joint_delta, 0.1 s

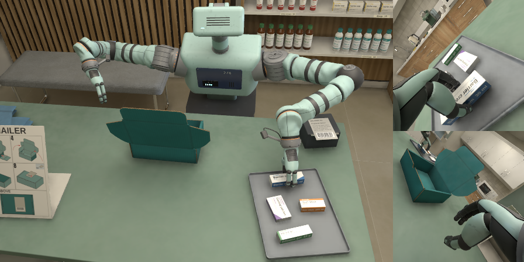R joints -33 69 80 123 141 -84 5, 357 -433 132, 22 12 -97, 84 48 25, 35, tips 13 15 104, 18 63 105, 4 63 105. L joints 108 82 -86 112 89 -82 100, 602 272 30, 0 1 -100, -97 -26 0, 29, tips 13 -17 104, 18 -58 105, 4 -59 105. Torso joints 113. Base. Camera 1428 129 967, -73 -14 -67, -15 99 -4

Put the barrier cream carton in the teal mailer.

R500499500500500500500501t500500500m500501500 L550509519503572444498485t501484496i500510497m500507498 B500500500
